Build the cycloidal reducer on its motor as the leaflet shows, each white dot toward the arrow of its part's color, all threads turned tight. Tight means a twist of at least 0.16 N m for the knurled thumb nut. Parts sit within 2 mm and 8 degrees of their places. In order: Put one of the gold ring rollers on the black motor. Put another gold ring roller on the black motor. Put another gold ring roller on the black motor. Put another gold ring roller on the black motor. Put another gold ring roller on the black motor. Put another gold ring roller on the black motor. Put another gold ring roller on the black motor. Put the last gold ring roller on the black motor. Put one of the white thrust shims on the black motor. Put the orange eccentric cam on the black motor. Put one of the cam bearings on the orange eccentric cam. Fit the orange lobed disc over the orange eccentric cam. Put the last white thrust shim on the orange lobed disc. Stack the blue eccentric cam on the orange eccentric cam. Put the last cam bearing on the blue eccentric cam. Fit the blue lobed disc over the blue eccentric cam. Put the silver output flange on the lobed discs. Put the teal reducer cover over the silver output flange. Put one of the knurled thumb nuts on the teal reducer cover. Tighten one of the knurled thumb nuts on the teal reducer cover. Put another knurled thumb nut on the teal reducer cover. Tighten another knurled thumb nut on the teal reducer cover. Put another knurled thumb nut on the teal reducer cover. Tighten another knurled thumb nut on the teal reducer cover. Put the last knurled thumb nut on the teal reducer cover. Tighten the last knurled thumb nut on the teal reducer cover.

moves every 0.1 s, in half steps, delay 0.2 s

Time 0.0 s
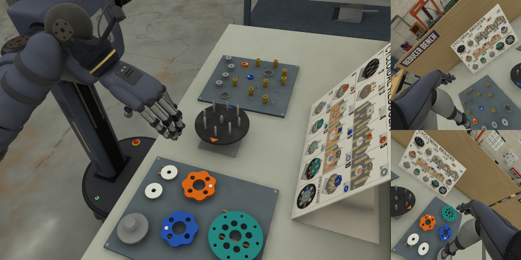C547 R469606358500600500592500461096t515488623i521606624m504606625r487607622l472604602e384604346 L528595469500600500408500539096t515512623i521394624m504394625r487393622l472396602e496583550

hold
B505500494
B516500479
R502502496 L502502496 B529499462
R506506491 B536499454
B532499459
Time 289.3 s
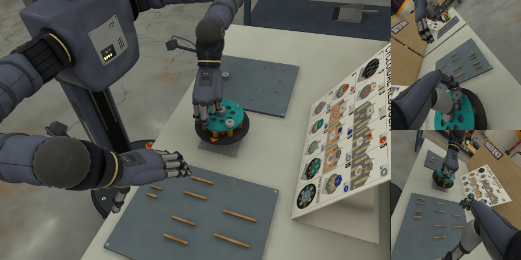C547 R465629333500600500578500563096t515474615i521619615m504621617r488621613l472617592e375595341 L492648401501600501534499594017t515469624i524437626m506437625r490460559l479460553e520606499

L499500499501598501500
L499500499501600504500r500499499l500499499e467510417
L499498499503594503500t499492498i499505499m500503499
L497498500501576501500t500498500i500501500m500501500l500500501
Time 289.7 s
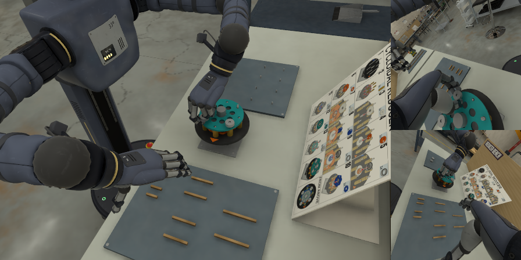C547 R465629333500600500578500563096t515474615i521619615m504621617r488621613l472617592e375595341 L492648401501600500587499550017t515468624i524437626m506437625r490459557l478459551e515612485

L497498500501548501500t500501500i500499500m500499500r500501501l500501501
L497498500501504501500t500502500i500498500m500497500
L499500501500460500500t499503500i500496500m500496500e522500540
L500500503501422499500m500498500
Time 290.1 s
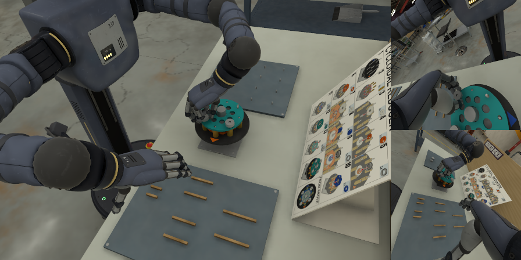C547 R465629333500600500578500563096t515474615i521619615m504621617r488621613l472617592e375595341 L492648401500600500600500507020t515471625i525436626m506436625r490459557l478459552e510611476

L500498503500398500500
L499498501499392501500t500501499r500500502l501500502e536484591
L499498501499394501500i499500499m500499500r500499505e525454577
L499498501499404501500r500500505l501501505
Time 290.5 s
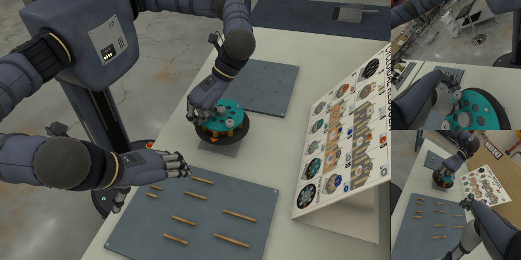C547 R465629333500600500578500563096t515474615i521619615m504621617r488621613l472617592e375595341 L492648401501600501578499562025t515473625i525432626m506434625r490460557l478460552e518610492

L497498500497412500500l500501503
L497500500499416499500r499500502l500500503
L499500501500418500500r500500502l500500502e497480497
L499500501500418500500r500500502e499524484
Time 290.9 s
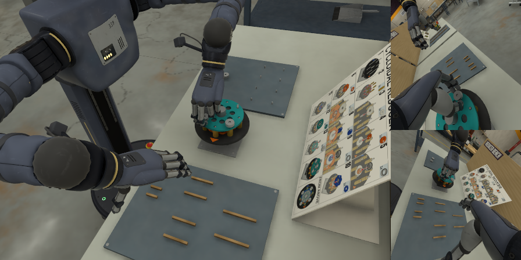C547 R465629333500600500578500563096t515474615i521619615m504621617r488621613l472617592e375595341 L492648401501600501513499599026t515474624i524433625m506433625r490459563l478460557e519599501

L500500500500410500500r500500502l500500501
L501500499500400500500l500500501
L500498497499394499500
L499500499500390497500e464478414
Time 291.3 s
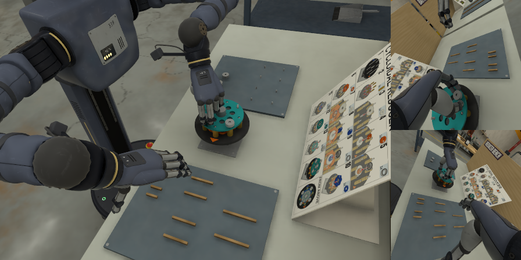C547 R465629333500600500578500563096t515474615i521619615m504621617r488621613l472617592e375595341 L492648401500600501458499591026t515473624i524433625m506433625r490459565l478460558e518600494

L500500500501402499500t500492500i500508500m500504500
L500500500501426499500t500491500i500509500e467486439
L499500501501456499500t500502500i500504500m500504500
L501500501501480499500i500499500m500504500
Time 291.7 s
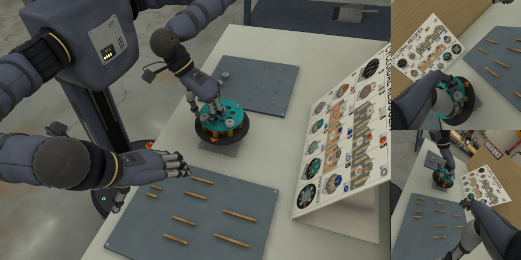C547 R464629333500600500578500563096t515474615i521619615m504621617r488621613l472617592e375595341 L492648401500600500406500534019t514471625i524438626m506436625r490459566l478460559e511597479

Lt502496499i499503499m500501500
Lt501489498i499505499m500502499r500500499l501500499
Lt501487498i499506499m500502499r500500497l501500497
Lt501489498m500504498
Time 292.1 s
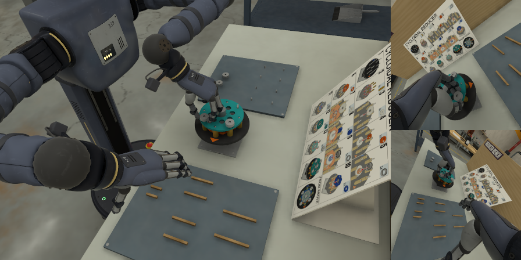C547 R465629333500600500578500563096t515474615i521619615m504621617r488621613l472617592e375595341 L492648401501600500403501526020t515472624i524438625m506437625r490459566l478460559e509596476

Lt501491498i499506498r500500497l501500498
Lr500500497l500500498
Ll500500498
L500500503m500503499r500500497l500500498
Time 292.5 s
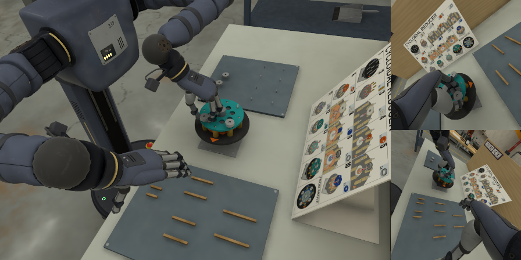C547 R465629333500600500578500563096t515474615i521619615m504621617r488621613l472617592e375595341 L492648401501600500403501526018t515470624i524439625m506437625r490460561l479460555e509596476

hold
Lt500491498r500499497l500499498
L501500501500504500500t500489497i499507498m500504498l500499498
L501500501500516500500t500490497i499506498
L501500501501532501500t500488497r500499499l500499499
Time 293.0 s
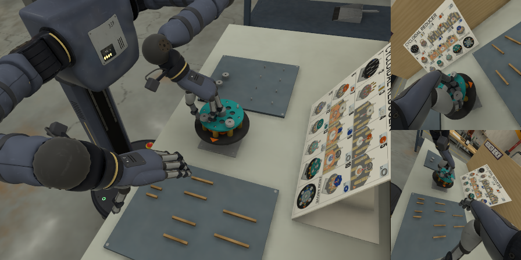C547 R465629333500600500578500563096t515474615i521619615m504621617r488621613l472617592e375595341 L492648401501600500404501527018t515470624i524439625m506437625r490459558l479459552e510596477

L501500501501562501500t500487497i499507498l500499499
L501500501500586500500t500487496m500505498r499499499
L500500503499596501500r499499499e534514577
L501500501499598501500
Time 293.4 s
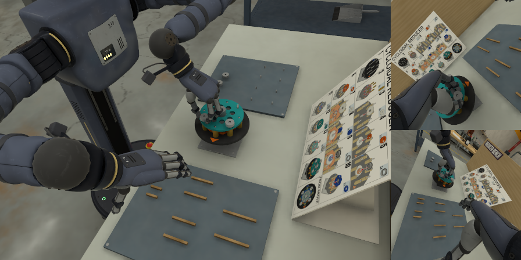C547 R465629333500600500578500563096t515474615i521619615m504621617r488621613l472617592e375595341 L492648401500600501423500564017t515470624i524439625m506437625r490458557l478458551e515598486

L501500501499598501500
L501500501499594501500
L501500501499592501500
L501500501500590500500
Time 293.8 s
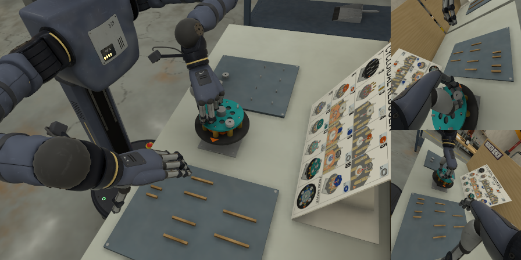C547 R465629333500600500578500563096t515474615i521619615m504621617r488621613l472617592e375595341 L492648401501600501483499599017t515469624i525438626m506437625r490457556l478458551e519602499

L500500500501590501500
L500500500500590503500
L500500500500592503500
L500500500500596500500e481518439
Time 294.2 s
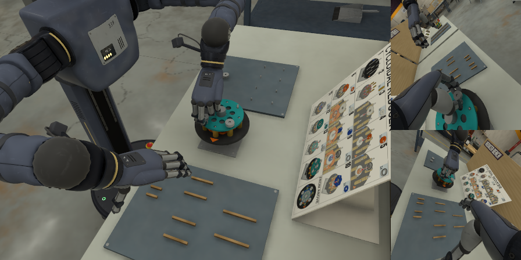C547 R465629333500600500578500563096t515474615i521619615m504621617r488621613l472617592e375595341 L492648401501600501548499588017t515469624i525438626m506437625r490457556l478458551e519610498

L500500500500598500500
L500500500500598500500t501489497
L500500500501586501500t500494499i499504499m500503499
L499500501500568500500t501500500i500499500m500499500
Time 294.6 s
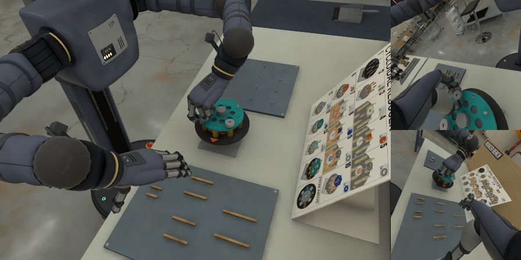C547 R465629333500600500578500563096t515474615i521619615m504621617r488621613l472617592e375595341 L492648401500600501596500528017t514470624i524439626m506437625r490457556l478458551e514613483

L499500501500530500500t500501500i500498500m500498500
L499500501500484500500t500502500i500497500m500497500e509498513
L501500501500442497500t500502499i500497500
L503500503500410497500
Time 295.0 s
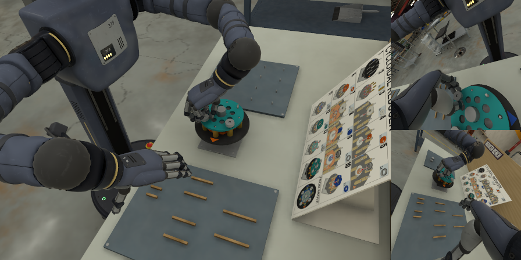C547 R465629333500600500578500563096t515474615i521619615m504621617r488621613l472617592e375595341 L492648401500600501598500519023t515473624i524436626m507434625r490457556l478458551e511612477

L501498501499396499500i500496500r500501502l500501501e540492593
L499498501497394500500i500497500r500503503l500500503
L497498500497400500500t500500501r500502506l500501503
L499498499497406500500i499500500r500500504l501503504
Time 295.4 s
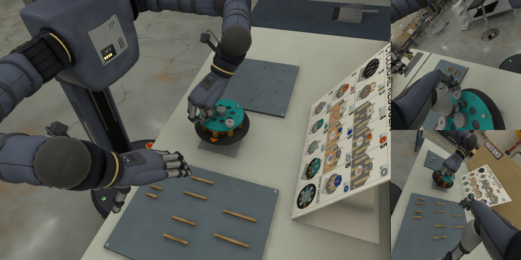C547 R465629333500600500578500563096t515474615i521619615m504621617r488621613l472617592e375595341 L492648401501600502567498574026t515474624i524433626m507434625r490459558l478459552e518611494

L500498500497412500500m500499501r500500503l501502503
L499500501499414501500r500500502l501501503
L499500501499414501500r500500502e496472493
L499498499499412499500r500500502l500500502
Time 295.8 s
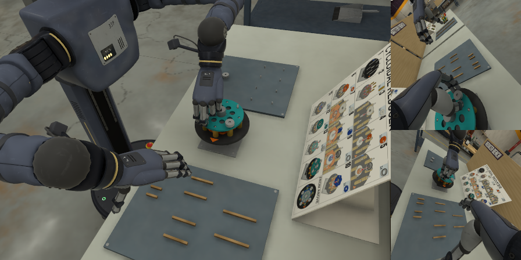C547 R465629333500600500578500563096t515474615i521619615m504621617r488621613l472617592e375595341 L492648401500600501507499600026t515474625i523432626m507433626r490460563l479461557e520603501

L499498499499404499500r500500502
L499500499500396500500r500500502l500500502
L499500499500392500500e467476417
L501500499501394499500t500494500i500506500m500506500
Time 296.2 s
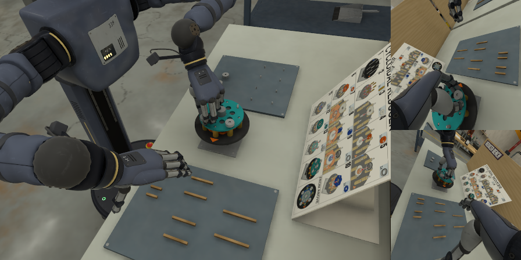C547 R465629333500600500578500563096t515474615i521619615m504621617r488621613l472617592e375595341 L492648401500600500441499581027t515474625i523432626m507432626r490460565l478461559e517598492

L500500500501414499500
L499500501501440499500t500494500i500506500m500506500
L500500503501470499500t501497499i500502499m500502499
Lt503492498i499504499m500503498r500500499l501500499
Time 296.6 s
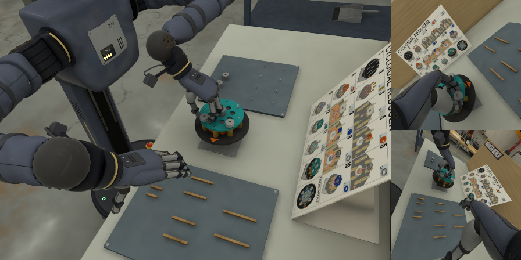C547 R465629333500600500578500563096t515474615i521619615m504621617r488621613l472617592e375595341 L492648401500600500405500530019t513471625i524437626m507437626r490460566l478461560e510596478

Lt503487496i499506498m499505497r500500497l501500497
Lt503486496i499507498m499505498
L500500500500502500500t503482494i499509497m499507497r500500497l501500497
L500502500500514500500t504473489i497515494m500511495r500500497l501499497
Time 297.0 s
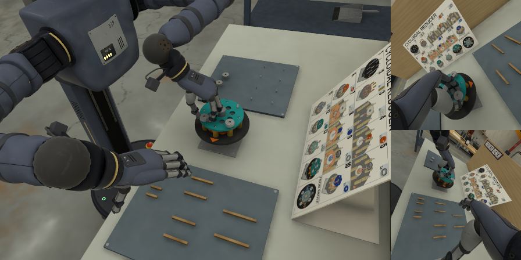C547 R465629333500600500578500563096t515474615i521619615m504621617r488621613l472617592e375595341 L492648401501600500404500527017t514469624i524437626m506439625r490460564l479461557e510596477

L500504500500532500500t505469487i497517494m500513494
L501504499501556501500t505469486i497518493m500513494r500500497l500500498e523498544
L501502499501574501500l500500498
L500502500501584501500r500499497
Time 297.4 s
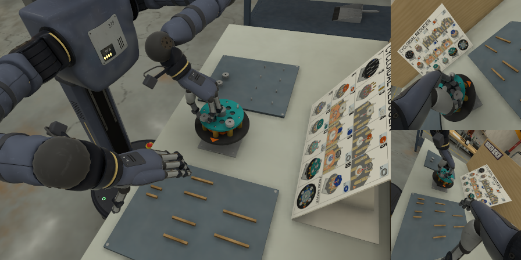C547 R465629333500600500578500563096t515474615i521619615m504621617r488621613l472617592e375595341 L492648401501600501412500548015t514468624i524437625m506440624r490460560l479460554e512596482

L500502500499586501500l500499498e526516565
L500502500499584501500
L500502500500584503500r500499498l500499499
L499502499501584501500
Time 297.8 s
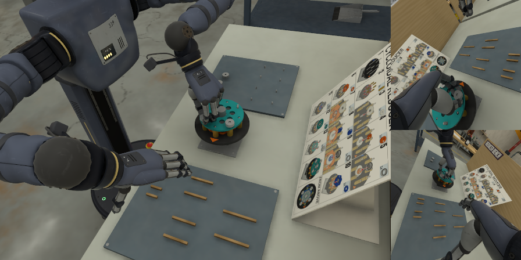C547 R465629333500600500578500563096t515474615i521619615m504621617r488621613l472617592e375595341 L492648401501600501457500590014t515468624i525438625m506439624r490459558l479460552e518599495

L497502500500584500500
L497502500499578501500r499498499l500499499
L497502500500568503500
L496502498501552501500
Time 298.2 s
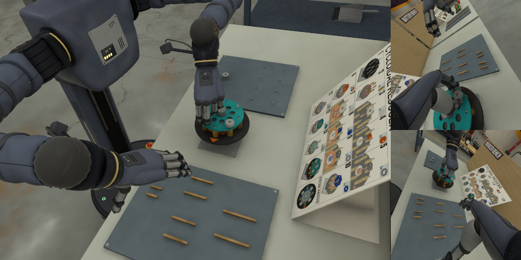C547 R465629333500600500578500563096t515474615i521619615m504621617r488621613l472617592e375595341 L492648401501600500515499599014t516468624i525438625m506440624r490458556l478459551e520605501

L493502498500542500500t500470487m499511496e497514484
L494502500500538500500
L493502501500538500500t497469486i496518493m500508496
L493502501503536500500
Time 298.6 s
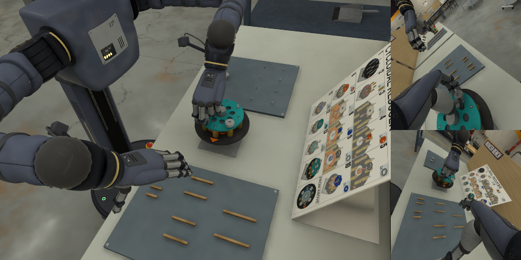C547 R465628333500600500578500563096t515474615i521619615m504621617r488621613l472617592e375594341 L493648401500600500547500588013t520468624i524437625m505443624r489457556l478458550e519609498

L493502501503536500500t495469487m501508496
L493502501501538499500
L491502502500538500500t493469487i498519493m501507497
L493502504501538501500t491469486
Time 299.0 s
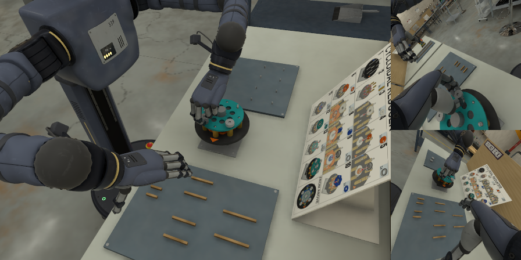C547 R465629333500600500578500563096t515474615i521619615m504621617r488621613l472617592e375594341 L493648400501600500568500573013t522468624i523437625m505443624r489457556l478458550e518611494

L493502504503538500500
L493502504503538500500
L491502505501540499500t489470486
L491502505501540499500e487494464
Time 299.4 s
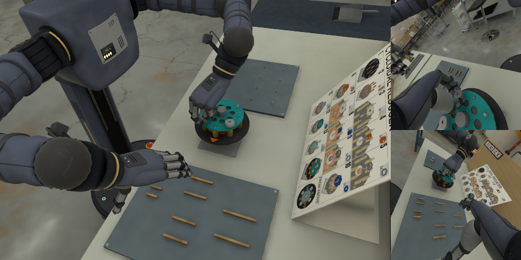C547 R465629333500600500578500563096t515474615i521619615m504621617r488621613l472617592e375594341 L493648400500600500584500554013t523467624i523436626m505444624r489457556l478458550e516613488

L491502508503540500500t485470486i498520492m501504498
L491500508503540500500
L490500509504540499500t497470487i498523492m501502500
R498496507 L498500515503538497500t513481492i498516494m499509495
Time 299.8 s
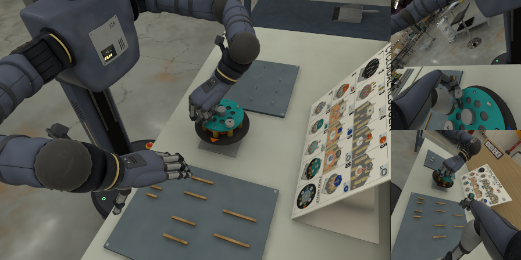C547 R465629332500600500578500563096t515474615i521619615m504621617r488621613l472617592e375595341 L492649399499600499596501529000t504456619i523439625m506446623r489457556l478458550e513613480

L508498515500532497500t513490497i498513496m498513494
R507500505 L512500511501520499500t512490496
L512502508t512489496i498512496m499515493
R504500502 Lt512488495i498513495m500516492
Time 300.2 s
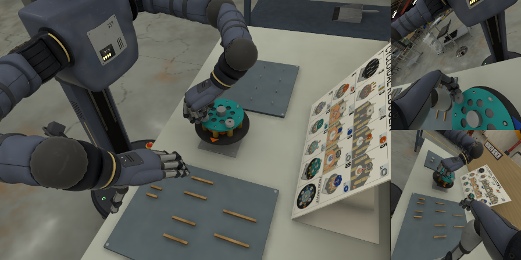C547 R464629333500600500578500563096t515474615i521619615m504621617r488621613l472617592e375595341 L490648400499600499600501507000t505446616i523445624m505442625r489457556l478458550e509612475

Lm501517492
L503500503500500500500
Lt512488494i496513494m500518491
Lt510487494i496512495
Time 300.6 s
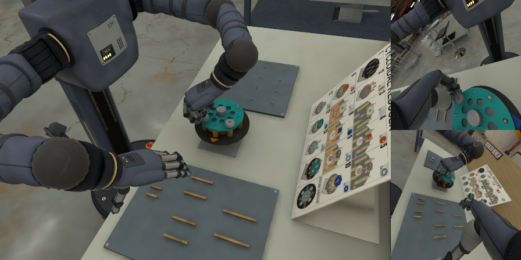C547 R464629333500600500578500563096t515474615i521619615m504621617r488621613l472617592e376595341 L490648400499600499600501506000t508446617i524447624m508442626r489457556l478458550e509612474

hold
hold
R500500500 Lt509495498i499506497m495512494r500501502l500501501
Lt505514504i501494500m496501497r500501503l501502506
Lt505528506i501486501m498490499r500502508l501502505
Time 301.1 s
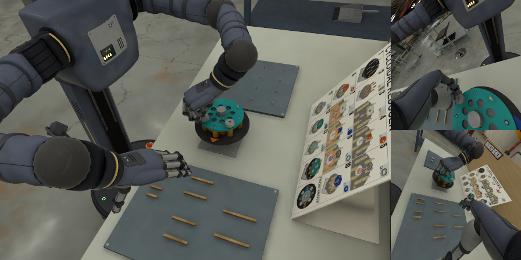C547 R464629333500600500578500563096t515474615i521619615m504621617r488621613l472617592e376595341 L489648400498600499600502506000t508446617i523447624m508441626r490457557l478459551e509612475

Lt506530507i501488501m500489500r500501505l501501507
Lt504532507i500488501m500491501
R507500505 Lt505534507m499496500r500500502l501501502
Lt506536507m499499500l500500501
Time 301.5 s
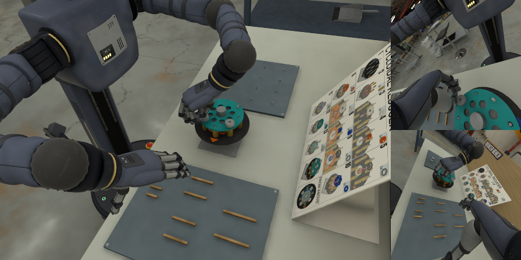C547 R464629332500600500578500563096t515474615i521619615m504621617r488621613l472617592e375595341 L488648399498600499600502505009t510455617i524432625m507430626r490459563l479461559e509612474

R508500503 Lt508538507i500499500r500500502
Lt511537506
L521508511t513538506i500501500m500501500r500501501
L525494516504496496500t517534504
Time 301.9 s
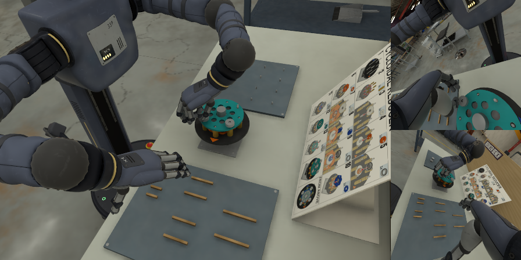C547 R464629332500600500578500563096t515474615i521619615m504621617r488621613l472617592e376595341 L488646399498600498600502504021t507466620i523430625m506430626r490459565l478461559e509612474

L519472512504494499500t511511500r500501501
L510446520503484497500t499488500
R492498499 L506442534503472497500t500486500
L510462553500464500500t496485500e539484577
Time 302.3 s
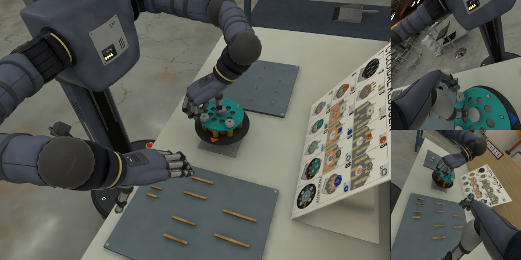C547 R465629333500600500577500563096t515474615i521619615m504621617r488621613l472617592e376595341 L492641402500600500599500511046t520492625i523431625m506431626r490460566l478461559e511609477

L513488566500464500500t497491499e541498597
L514504573500464500500
L514508573501464501500
L513506574501464501500t499499500
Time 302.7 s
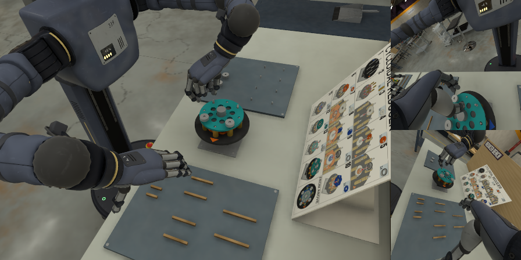C547 R465629333500600500577500563096t515474615i521619615m504621617r488621613l472617592e375595341 L494637415501600500593499536031t516476624i523431625m506431626r490460566l478461559e519608495

R500498500 L513506574500464500500
R501498501 L514510573500464500500
L513516572500464500500e500502602
R501500501 L513526569500464500500
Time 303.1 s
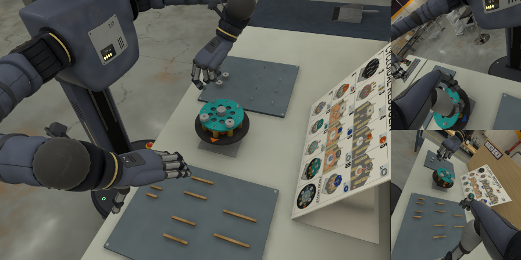C547 R465629333500600500578500563096t515474615i521619615m504621617r488621613l472617592e376595341 L497639430501600500580499560030t515476624i523431625m506431626r490460566l478461559e522611517

L512532564500464500500
L510538563501464501500
L511538563501464501500
L512538564500464500500
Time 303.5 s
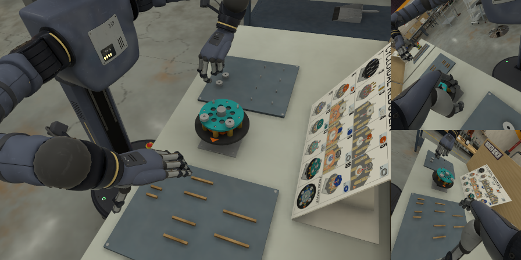C547 R465629333500600500578500563096t515474615i521619615m504621617r488621613l472617592e376595341 L500646446500600501558499581030t515476624i523431625m506431626r490460566l478461559e519613539

L512538562500464500500
L512538562500464500500
R500500500 L512538562500466500500
L511540557500466500500
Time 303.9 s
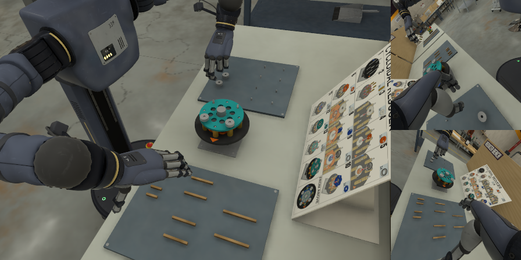C547 R465629333500600500578500563096t515474615i521619615m504621617r488621613l472617592e376595341 L502654458500600501537499593030t515476624i523431625m506431626r490460566l478461559e512615558

L507542550500468500500
L505540533500472500500
L502534514500478500500
L500524503500488500500
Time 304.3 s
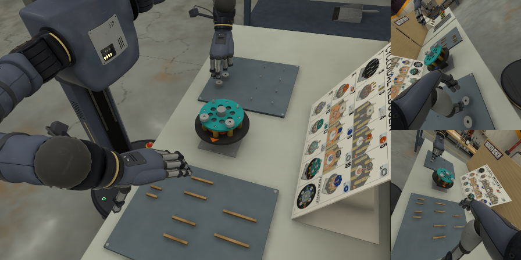C547 R465629333500600500578500563096t515474615i521619615m504621617r488621613l472617592e376595341 L504662468500600500514500599030t515476624i523431625m506431626r490460566l478461559e503615571

L500512500
hold
hold
L500500500
